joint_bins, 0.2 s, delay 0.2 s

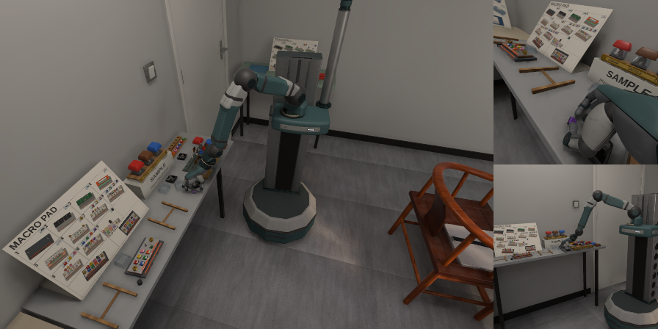R joints 47 58 99 -23 35, 519 -441 758, 41 7 -91, 28 -96 5, 8, tips 18 31 106, 18 64 108, 6 43 74. Torso joints 617. Base. Camera 1330 -40 1691, -75 -12 -65, -17 99 1

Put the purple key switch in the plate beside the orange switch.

128 128 128 128 128 21 128 128 128 128 128 128 128 128 128 128 128 128 128
